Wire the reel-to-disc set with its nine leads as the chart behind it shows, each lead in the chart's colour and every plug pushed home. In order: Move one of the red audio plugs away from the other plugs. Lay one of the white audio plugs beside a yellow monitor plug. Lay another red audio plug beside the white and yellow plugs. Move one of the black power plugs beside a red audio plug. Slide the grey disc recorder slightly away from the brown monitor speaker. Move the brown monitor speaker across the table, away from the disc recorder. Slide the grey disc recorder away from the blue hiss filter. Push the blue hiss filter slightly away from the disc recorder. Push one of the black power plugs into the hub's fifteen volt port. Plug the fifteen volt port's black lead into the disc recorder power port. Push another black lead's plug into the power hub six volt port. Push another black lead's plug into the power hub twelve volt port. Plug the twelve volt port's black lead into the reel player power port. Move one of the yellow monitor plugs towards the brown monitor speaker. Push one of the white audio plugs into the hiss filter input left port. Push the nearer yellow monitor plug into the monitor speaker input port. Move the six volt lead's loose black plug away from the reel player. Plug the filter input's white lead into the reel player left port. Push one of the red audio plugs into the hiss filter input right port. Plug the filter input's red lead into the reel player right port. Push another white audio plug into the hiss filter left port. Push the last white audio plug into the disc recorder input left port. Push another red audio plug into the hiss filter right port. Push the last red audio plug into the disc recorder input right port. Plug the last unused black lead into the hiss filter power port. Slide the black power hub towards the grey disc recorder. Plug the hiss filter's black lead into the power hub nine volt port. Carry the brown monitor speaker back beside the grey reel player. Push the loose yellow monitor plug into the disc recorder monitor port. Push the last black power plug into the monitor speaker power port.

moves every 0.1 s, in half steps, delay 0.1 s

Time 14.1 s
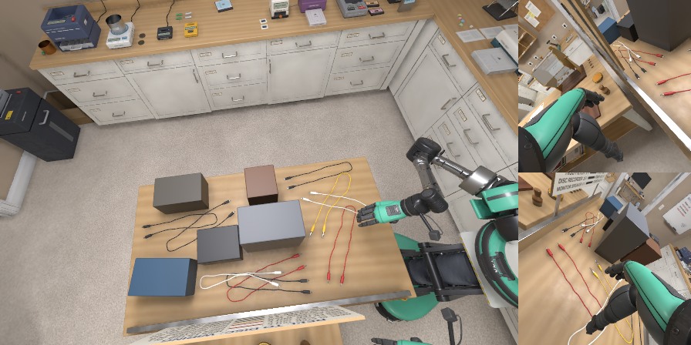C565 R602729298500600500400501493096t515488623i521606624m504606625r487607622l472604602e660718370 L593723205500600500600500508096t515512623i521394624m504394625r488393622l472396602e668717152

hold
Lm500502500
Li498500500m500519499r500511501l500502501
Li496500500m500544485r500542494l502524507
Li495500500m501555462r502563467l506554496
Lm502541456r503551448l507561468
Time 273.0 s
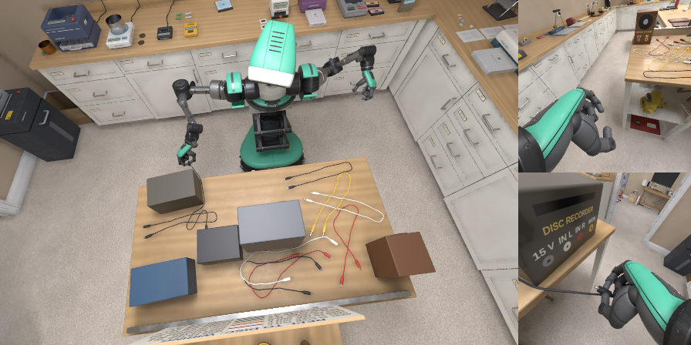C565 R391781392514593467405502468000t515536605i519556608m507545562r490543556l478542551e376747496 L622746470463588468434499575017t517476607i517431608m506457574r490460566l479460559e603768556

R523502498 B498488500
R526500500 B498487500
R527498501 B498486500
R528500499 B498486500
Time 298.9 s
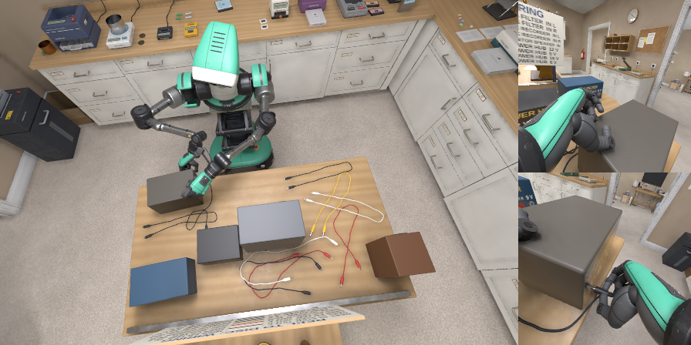C565 R398772373510592461403500476000t517534607i519555609m506545563r490542556l478541551e342729433 L405741338421560490514533593014t517473605i517431608m506457574r490460566l479460559e495745431

R499502498 Lt497510500
Lt497511501
Lt497510500
Lt496510501
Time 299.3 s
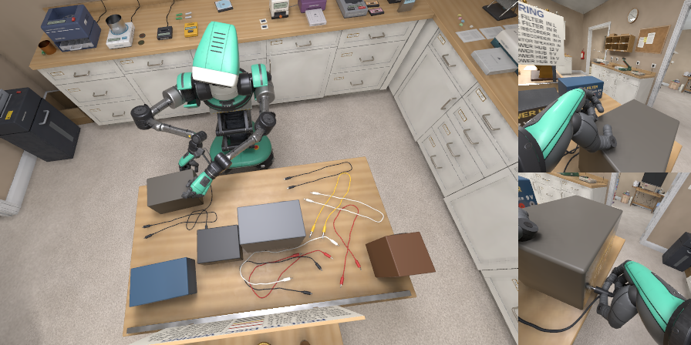C565 R398772373510592461403500476000t517534607i519555609m506545563r490542556l478541551e342729433 L406742337421560490514533593015t519474605i517431608m506457574r490460566l479460559e495745431

Lt496510500
Lt496510501
R500500496504504500500 Lt497510500
R503500492510506502500e516486493 L495522498t497511501
R504502489510508502500 Lt497510500
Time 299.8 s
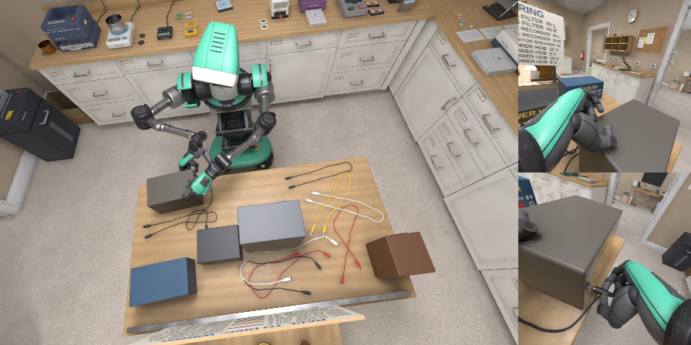C565 R398772373509592462403500477000t517534607i519555609m506545563r490542556l478541551e342729433 L406742337421560490514533593015t520474605i517431608m506457574r490460566l479460559e495745431

R504502485504506500500 L494522501t496510501
R505504482502506499500e515490494 L494524501t496510500
R505502481500506500500e515490494 L493526499t496511501
R506502478e516490493 Lt496510500
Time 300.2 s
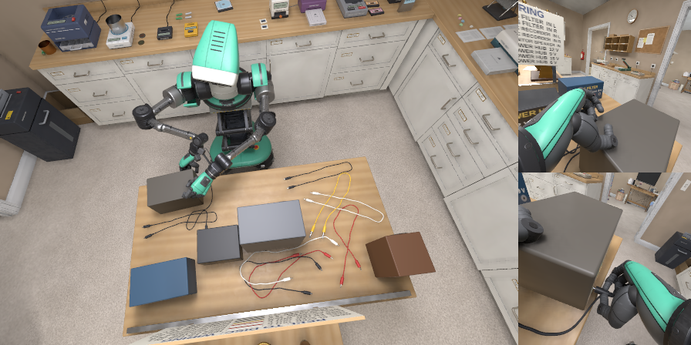C565 R398772372506594466402500481000t516535607i518555609m506545563r490542556l478541551e346726431 L406742337421560490514533593015t521474605i517431608m506457574r490460566l479460559e495745431

R507504475500504500500e516492493 Lt496511501
R507504475500506500500e515494494 Lt496511500
Re515494494 Lt496512501
R505506481 Lt496511500
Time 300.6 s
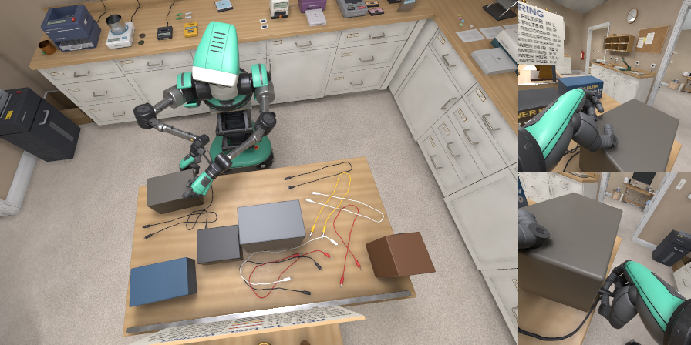C565 R399772370505594465401500485000t514535606i518556609m506545563r490542556l478541551e348725430 L406742338421560491514533593014t521473605i517431608m506457574r490460566l479460559e495746431

L491528495t496512502
Lt496511500
Rt507522485i506475481r500501499 Lt496512502
R501504488502496499500t503511495i502487493r500501500 L492522497t496511500
R497504499502492499500t500499500i500499500r500499500 L492512497t496512502
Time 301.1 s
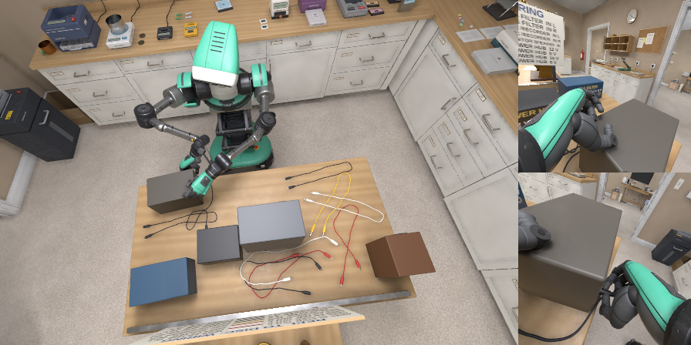C565 R399772370504594465401499486000t513536606i518556609m506545563r490542556l478541551e349724430 L406742338421560491514533593014t522473605i517431608m506457574r490460566l479460559e495746431

R498504501500492500500t500499500i499501500r500499500 L496498500t496511500
R498504501t500498500i498501500 L504480505497498499500t496511501
R500498504t500498500i499502500 L530478518497496499500t497507500
R499492512t500496500i499503499 L556484532499494498500t499500500
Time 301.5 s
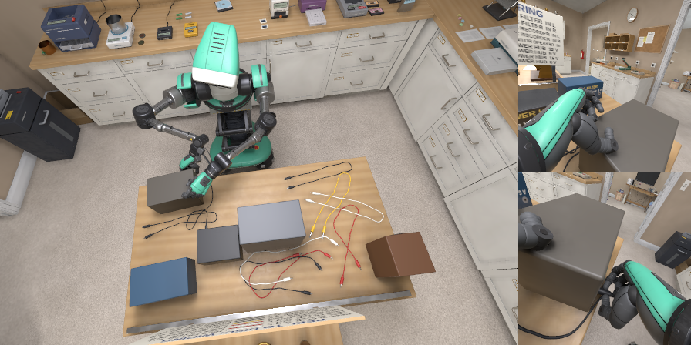C565 R399772370506594465402500481002t513534606i519557610m506545563r490542556l478541551e347724431 L406741338421561491514533593023t519482606i517431608m506457574r490460566l479460559e496745430

R495480524500498500500t501490500i498511498m500499505r500499502l500500503e490472517 L577504545503494497500t500494500e602504519
R489468535t502491501m500500506r500499506l500499503e482458530 L589514553504494494500t499493500e611506528
R474460546500492500500t503496500i499506499m500500507r500499505l501498506e463460545 L595516557504494494500e610508537
R453460553502484499500t503501500m500500506e438482558 L596520559506494493500e603512545
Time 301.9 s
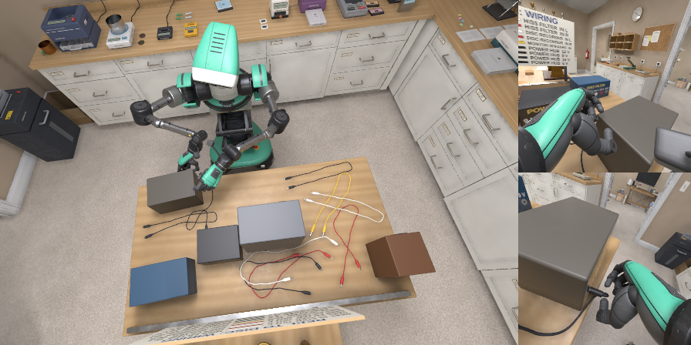C565 R397767376507593465402500480017t515524607i517568608m506544568r490540560l478541554e342718437 L423740347424563487510532594019t517477607i517431608m506457574r490460566l479460559e521746436

R435458557500476500500m500499505r500500502l500500503e417504576 L595518557506494493500e594508550
R424456562500472500500r500500502l500500502e408524588 L593518558506494493500e588508555
R421456563501470502500t500501500r500500502l500500502e410548594 L595520557507494495500e582508562
R421454563501470502500r500500502 L597518556507494495500
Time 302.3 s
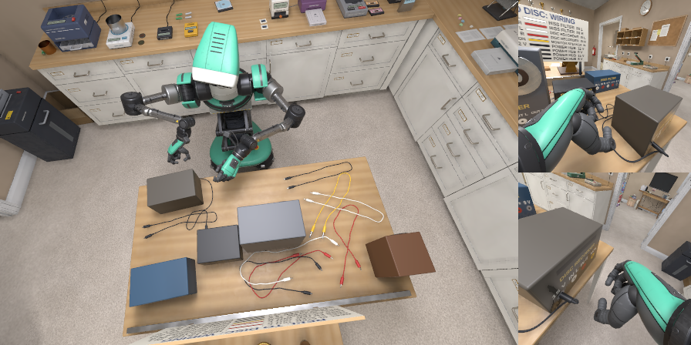C565 R386759387513593466406500466015t517526606i517568608m506543573r490540563l478540558e328719450 L440744358427566485506529596017t517476607i517431608m506457574r490460566l479460559e536747445

R419458564500470500500r500500502 L597518556506494493500
R420460566500470500500r500500502 L595518557506494493500
R420462568497472499500 L594518555506494493500
R424468570497472497500e473588608 L594518555507494495500e530502548
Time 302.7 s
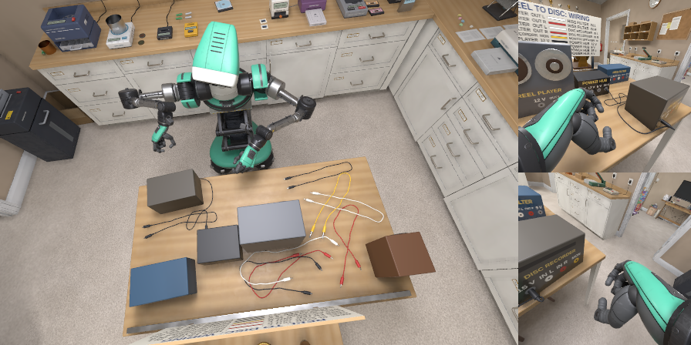C565 R369750400520593470416500445014t517526606i517568608m506543574r490540565l479540559e313734471 L460747369430569483502526597017t517476607i517431608m506457574r490460566l479460559e551748460

R424472575496472495500e487584615 L596518554507494495500e547492588
R416472583494470496500e500580633 L598520555507494495500e547482602
R419466588491470495500e513568630 L596510559505494496500
R425482583496472495500e524560605 L594518559508496494500
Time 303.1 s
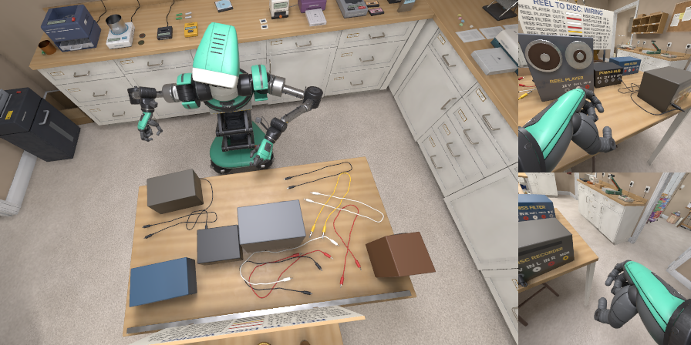C565 R354743415529591471429500430014t517526606i517568608m506543574r490540566l479540559e310752495 L480751380433572482497522597017t517476607i517431608m506457574r490460566l479460559e562747479

R428486580496474495500e532558593 L595518552506496493500
R431496583496478495500e541546593 L597520551506494493500
R436502587498482496500e542542580 L596518554507494495500
R438506588498484496500 L595514557507494495500
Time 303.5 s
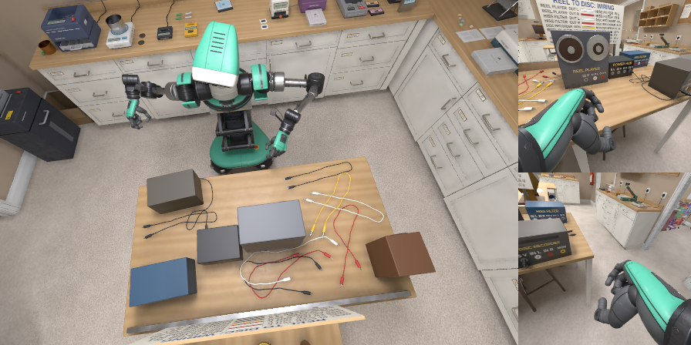C565 R339741432538589473443500418014t517526606i517568608m506543574r490540566l479540559e316764516 L500755392437575482494519598017t517476607i517431608m506457574r490460566l479460559e566744500

R451508572499486498500 L594516555507494495500
R465506550499490498500 L595518552507494495500
R482502528 L594518550507494495500
L595518552507494495500
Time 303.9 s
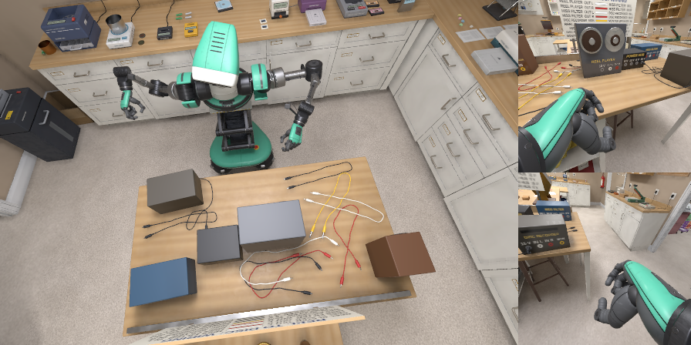C565 R329742447542587476451500413014t517526606i517568608m506543574r490540566l479540559e323771526 L520758405440578481489515598017t517476607i517431608m506457574r490460566l479460559e564740519

L596516554507494495500e481500556
L595516552507494497500
L593516553507494497500
L593516553507494495500
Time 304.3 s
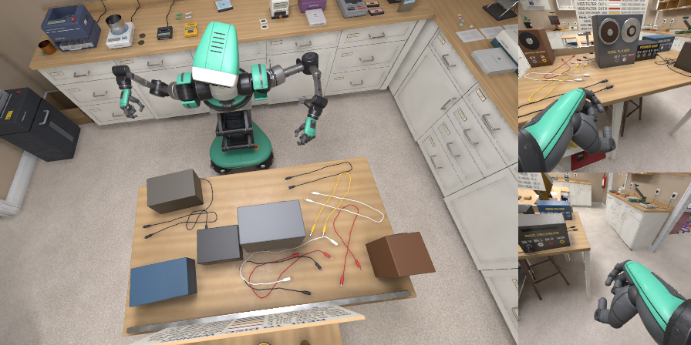C565 R328742449543587476452500412014t517526606i517568608m506543574r490540566l479540559e323772526 L540762416444581482485511598017t517476607i517431608m506457574r490460566l479460559e560739532

L595514552507494495500
L595516552507494495500
L595516552507494495500
L596516554507494495500
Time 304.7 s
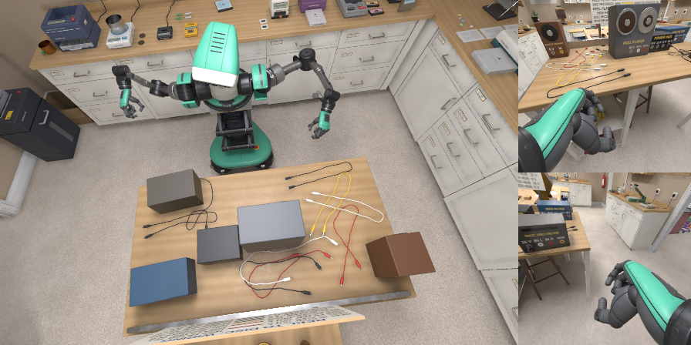C565 R328742448543587476452500412014t517526606i517568608m506543574r490540566l479540559e323772526 L560765428447583483480507598017t517476607i517431608m506457574r490460566l479460559e557739539

L594516555507494495500
L594516555507494495500
L595516552507494497500
L595516552507494497500
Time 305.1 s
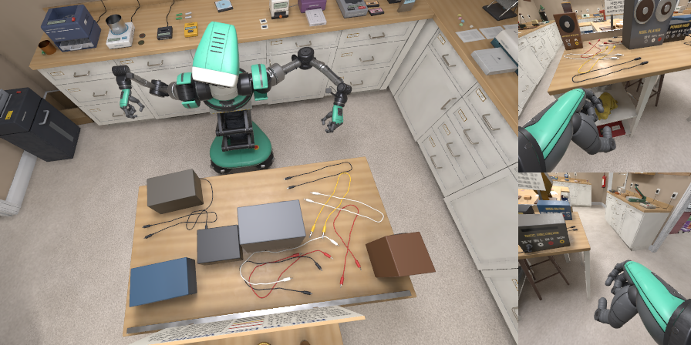C565 R328742448543587476452500412014t517526606i517568608m506543574r490540566l479540559e323772526 L582769441450585485475503597017t517476607i517431608m506457574r490460566l479460559e556739541

L586520547507496495500
L572522540505496496500
L545524528
L520522515501498497500
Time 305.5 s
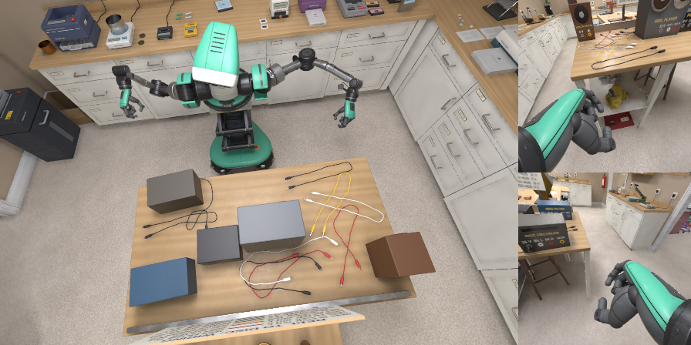C565 R328742448543587476452500412014t517526606i517568608m506543574r490540566l479540559e323772526 L598773450452587486473500596017t517476607i517431608m506457574r490460566l479460559e557740539

L504514505
hold
L499500498502500499500
R500500500
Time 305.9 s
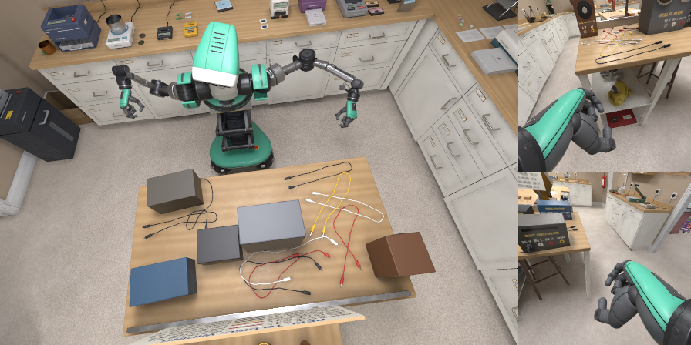C565 R328742448543587476452500412014t517526606i517568608m506543574r490540566l479540559e323772526 L600776452453587486472500596017t517476607i517431608m506457574r490460566l479460559e557740539

hold
B502498500
B507493500
B513485500
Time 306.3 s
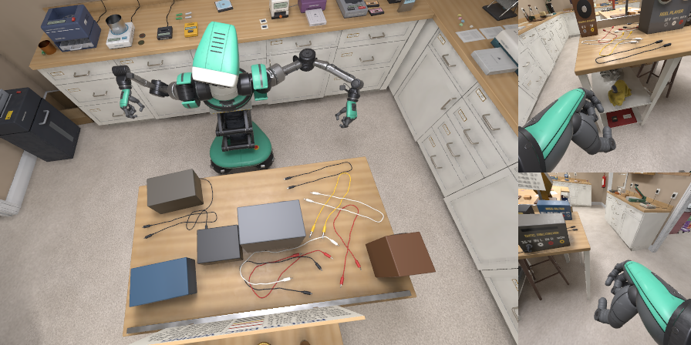C565 R328741448542587476452500412014t517526606i517568608m506543574r490540566l479540559e322772525 L600776452453588487472500596017t517476607i517431608m506457574r490460566l479460559e556740537

B519478500
B525472500
B531466500
B536460500
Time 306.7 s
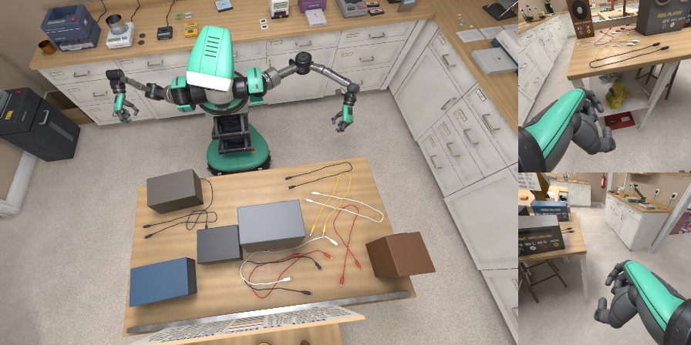C565 R320742440542587476452500412014t517526606i517568608m506543574r490540566l479540559e316772517 L593776444454588487472500596017t517476607i517431608m506457574r490460566l479460559e549740530

B540456500
B543452500
B545449500
B547447500
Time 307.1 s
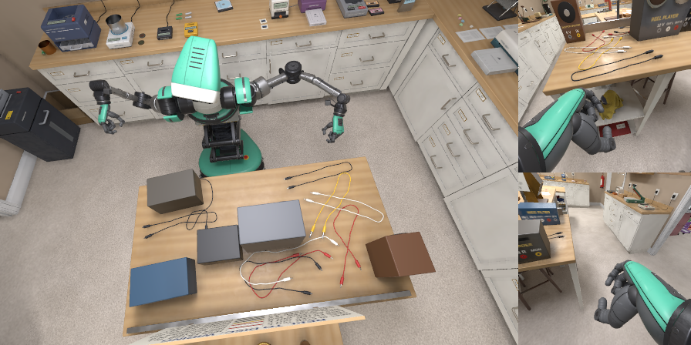C565 R304742422542587476452500412014t517526606i517568608m506543574r490540566l479540559e300772499 L577776425454588487472499596017t517476607i517431608m506457574r490460566l479460559e533740512

B548446500
B548446501
B547448501
B545450500
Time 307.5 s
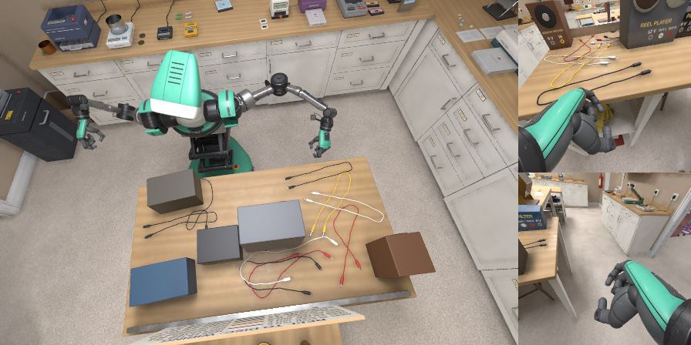C565 R284742399543587477452500412014t517526606i517568608m506543574r490540566l479540559e280772477 L557776403454588487472499596017t517476607i517431608m506457574r490460566l479460559e513740490

B542453500
B539457500
B535461500
B530467500
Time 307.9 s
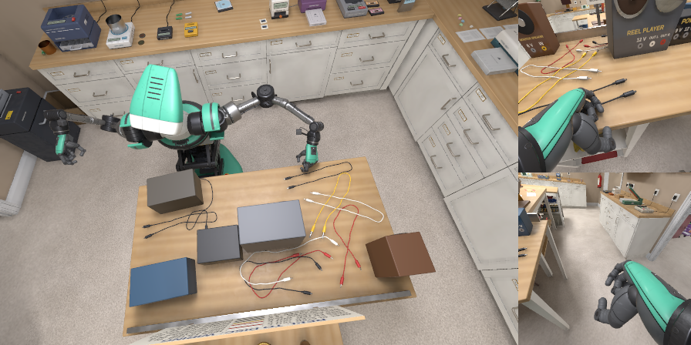C565 R265742377543587477452500412014t517526606i517568608m506543574r490540566l479540559e258772453 L537776381454588487472499596017t517476607i517431608m506457574r490460566l479460559e492740466

B524473500
B518480500
B511487500
R502498504 B505494500
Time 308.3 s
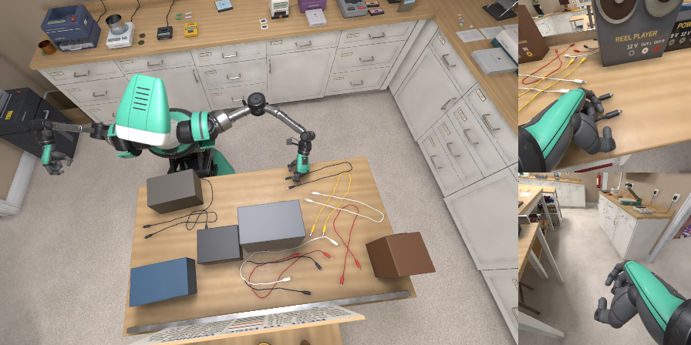C565 R256742367543587477452500412014t517526606i517568608m506543574r490540566l479540559e251772445 L528776371454588487472499596017t517476607i517431608m506457574r490460566l479460559e485740458

hold
hold
hold
hold
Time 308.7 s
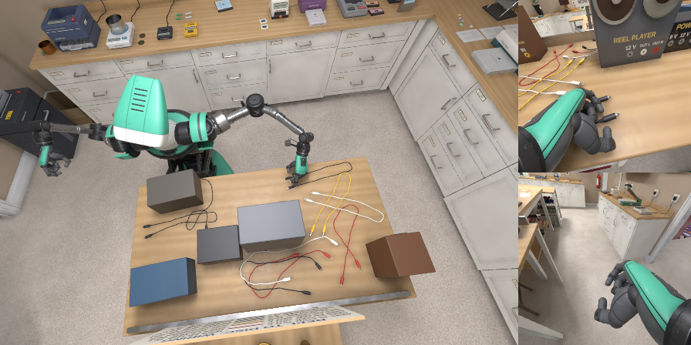C565 R255742366543587476452500412014t517526606i517568608m506543574r490540566l479540559e250772444 L527776370454588487472499596017t517476607i517431608m506457574r490460566l479460559e483740457

hold
hold
hold
L500502496
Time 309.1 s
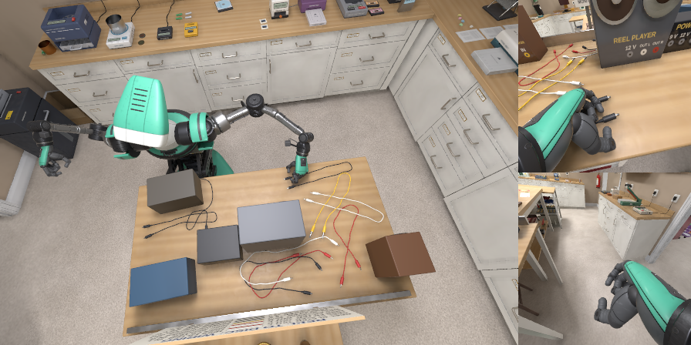C565 R255742366543587476452500412014t517526606i517568608m506543574r490540566l479540559e250772444 L527776370454588487472499596017t517476607i517431608m506457574r490460566l479460559e483740457

L500504491502498499500
L500512489
L497516493
L496516495
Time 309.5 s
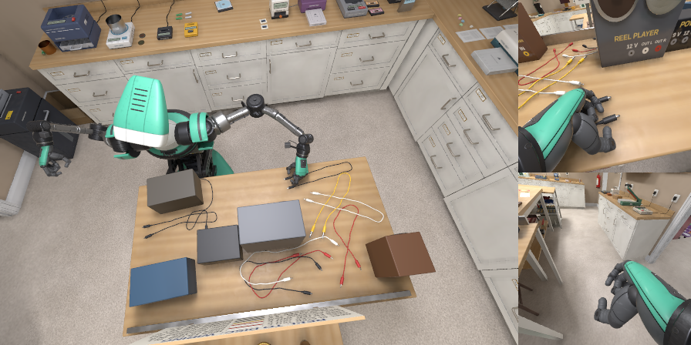C565 R255742366543587477452500412014t517526606i517568608m506543574r490540566l479540559e250772444 L527779368454588487471499596017t517476607i517431608m506457574r490460566l479460559e484740456

L497512499
hold
L500504500
Lt500500499i500502499r500500499
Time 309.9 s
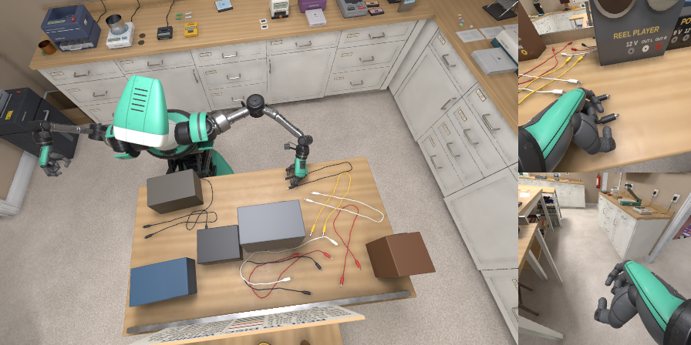C565 R255742366543587476452500412014t517526606i517568608m506543574r490540566l479540559e250772444 L527780368454588487471499596017t517476606i517431608m506457574r490460566l479460559e484740456

Lt500497498i500505498m500500497r500500497l500500498
L500502500t500492497i501510496
L500500500t501484495i503516493m500500497r500500497l500500497
L500496500t503477491i504520489m500500497r500500497
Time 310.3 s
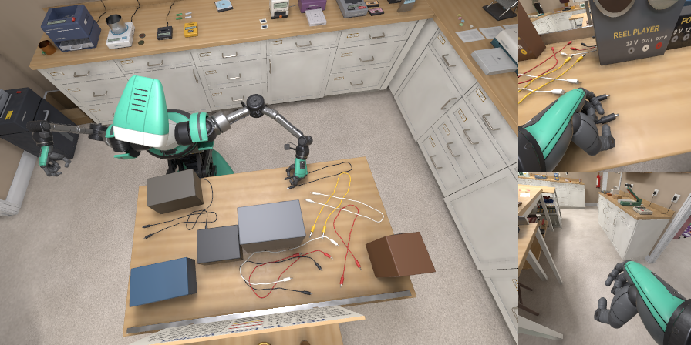C565 R255742366543587477452500412014t517526606i517568608m506543574r490540566l479540559e250772444 L527780368454588487471499596008t517471604i518438605m506457571r491460564l479460557e484740456

Lt503480492i503516492m500500497r500500497l501499498
Lt502485494i502513495m500500497r500500497l501499498
Lt501489494i502511495m500500497r500500497l501499498
Lt501495496i501509496m500500497l500500498
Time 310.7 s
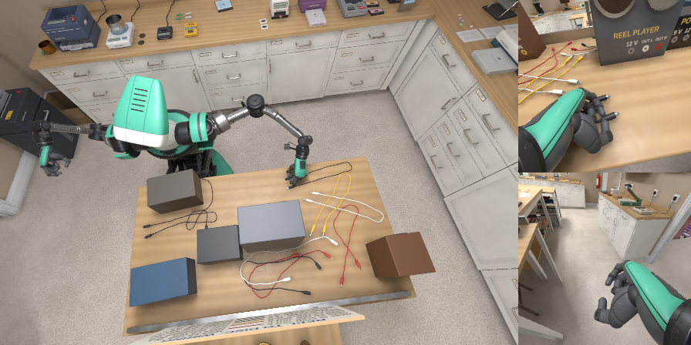C565 R255742366543587477452500412014t517526606i517568608m506543574r490540566l479540559e250772444 L527780368454588487471499596000t518464605i520441606m506457568r491460560l479459554e484740456

Li499508495m500500497r499499497l500500498
L500498500t500494496i500509495m500500497l500500498
L500490500t501490496i502511495m500499498
L499482498r500499499l500499499
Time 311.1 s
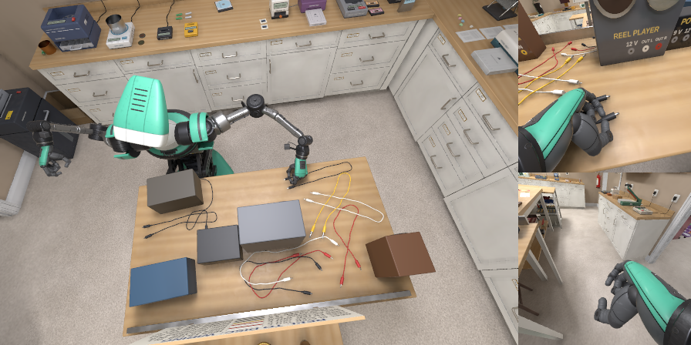C565 R255742366543587477452500412014t517526606i517568608m506543574r490540566l479540559e250772444 L527780368454588487471499596001t518465605i519442606m506457564r490460557l479459552e484740456

L492470491503496501500
L482460479503490501500
L465458461504480500500m500499499r500498499
L452464445505470502500
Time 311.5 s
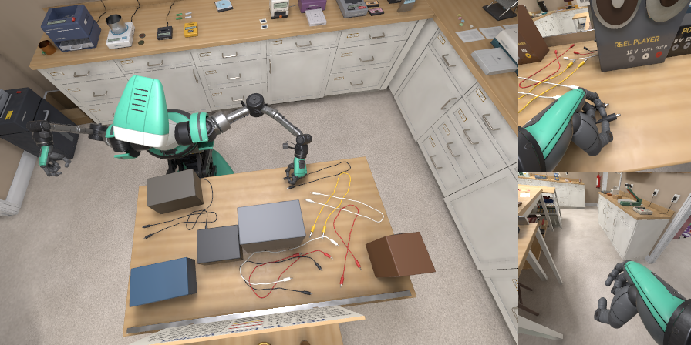C565 R255742366543587477452500412014t517526606i517568608m506543574r490540566l479540559e250772444 L523772363455588485464497593001t518465606i521443607m506455563r490458556l478458551e483738457

L441468436505466502500t501488494i501512493
L436472434505464502500t501486492i501514491
L429482442506464504500t502484490i503516489
L423492449504464505500t502481489i504518487
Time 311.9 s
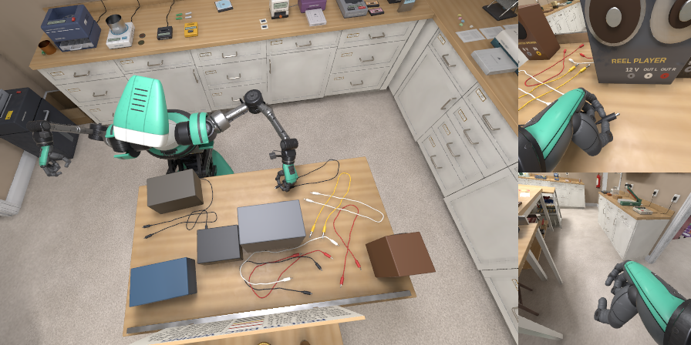C565 R255742366543587477452500412014t517526606i517568608m506543574r490540566l479540559e250772444 L512767351457588479444493583001t518465606i519443607m506455562r490457556l478458551e482733457

L415500456504464505500t503479487i505520485
L412506460507464506500t503477485i505521483e498470490
L411508462505464507500e502476479
L411510462505464507500t503475484i506523482e511482469
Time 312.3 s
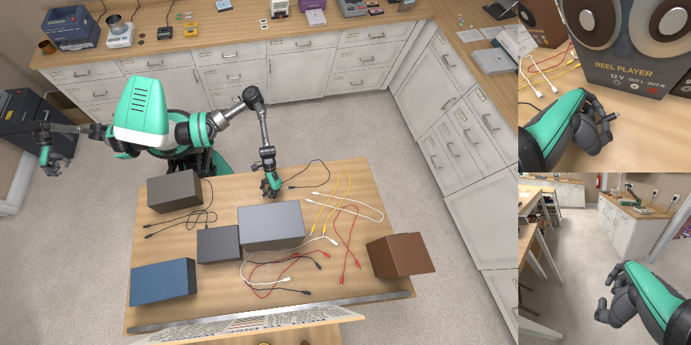C565 R255742366543587476452500412014t517526606i517568608m506543574r490540566l479540559e250772444 L493767340461587471424487563001t518465606i519443607m506455562r490457556l478458551e481725455

L411510462505464507500
L413506462503464507500
L413508462504464509500
L412506460503464507500
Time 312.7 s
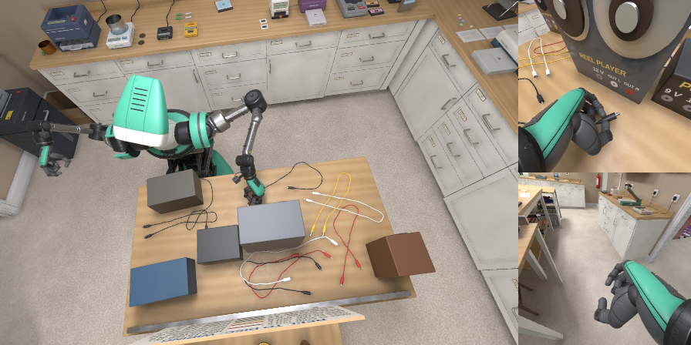C565 R255742366543587477452500412014t517526606i517568608m506543574r490540566l479540559e250772444 L476768333465587465412482545000t518464606i518443608m506455562r490457556l478458551e485724448

L415506461503464507500
L421502465501466508500
L424498466499466507500t503477484i506524480e502646344
L423494464499464507500e475618338
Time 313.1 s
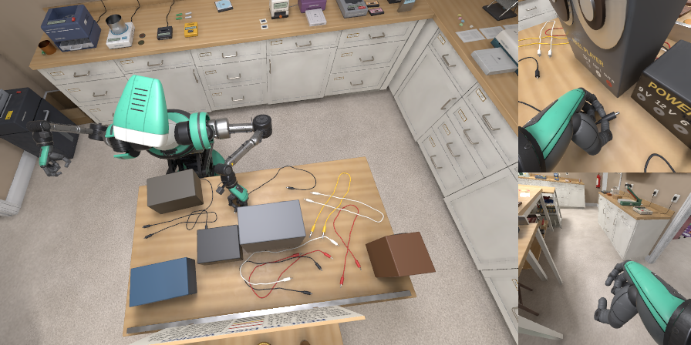C565 R255742366543587477452500412014t517526606i517568608m506543574r490540566l479540559e250772444 L459769325469585458405476521000t518464606i518443608m506455562r490457556l478458551e492742424

L424488466501468506500e460564354
L428488470502472505500e468498392
L437492475502474504500e477450423
L450504480501476502500t502479486i505522482e483446446
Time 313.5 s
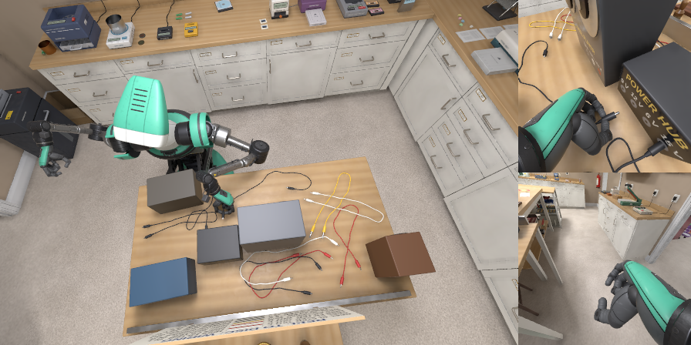C565 R255742366543587477452500412014t517526606i517568608m506543574r490540566l479540559e250772444 L444768317476584452404472499000t518464606i518443608m506455562r490457556l478458551e487756396

L460514485499482503500t503477484i506524479e482464460
L476520491499490503500t502479486i505522481l500500499e489486479
L491520495501496502500t501483490i504519485m500500499r499499499e497500493
L499512498t501488493i504516488m500499498r499499498l500499498
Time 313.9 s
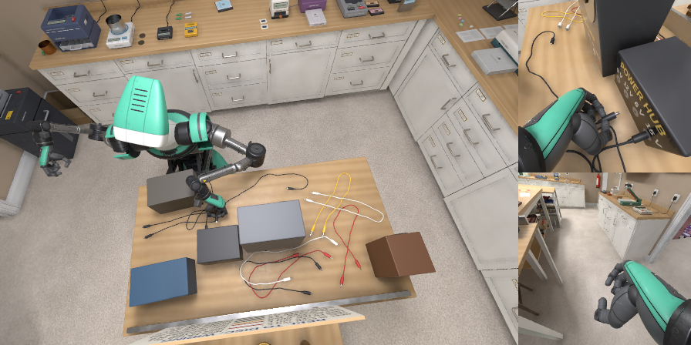C565 R255742366543587477452500412014t517526606i517568608m506543574r490540566l479540559e250772444 L437770314481584449405471488000t518464606i519443608m506455562r490457556l478458551e483748387

Lt501490495i503514490m500500499r500499499l500499499
Lt500490495
Lm500501501r500500501l500501501
L501500502
